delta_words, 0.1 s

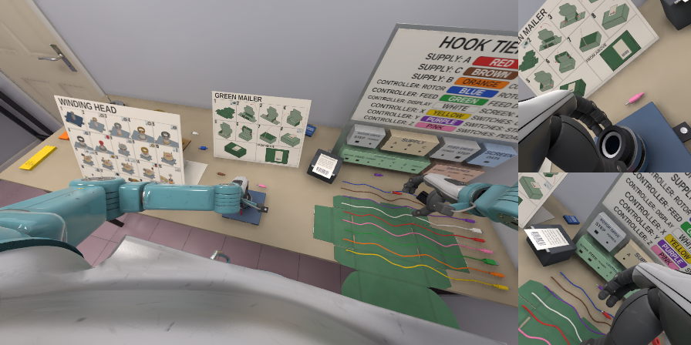R 435 445 216, 0 100 0, 24 0 97, 57, tips 15 11 124, 24 83 125, 6 83 125. L -61 586 300, 1 100 -1, -3 -1 -100, 46, tips 14 -18 124, 24 -79 126, 6 -80 125. Base. Head 14 55. Camera 667, 0 82 58, 100 0 0

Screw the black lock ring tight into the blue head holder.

R right 0 open 1t500500500i500501500m500501500 L up 1 away 2 tipaway 1 cw 2 close 18t502488498i499507499m500506499 B500500500
